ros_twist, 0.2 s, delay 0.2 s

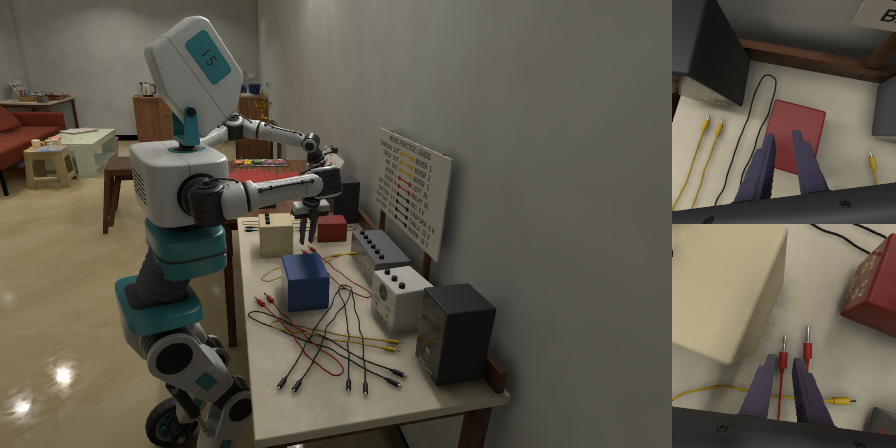R 491 51 66, 4 25 -97, 99 -16 0, 23. L 662 165 164, 34 0 -94, 0 -100 0, 23. Base. Camera -242 -1194 696, 53 76 -36, 83 -56 4

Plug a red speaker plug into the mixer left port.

right_twist: {linear: {x: -0.001, y: 0.002, z: -0.079}, angular: {x: 0.01, y: 0.00, z: 0.07}}
right_gripper: {position: 0.023}
left_twist: {linear: {x: 0.000, y: 0.000, z: 0.000}, angular: {x: 0.00, y: 0.00, z: 0.00}}
left_gripper: {position: 0.023}
cmd_vel: {linear: {x: 0.000, y: 0.000}, angular: {z: 0.00}}
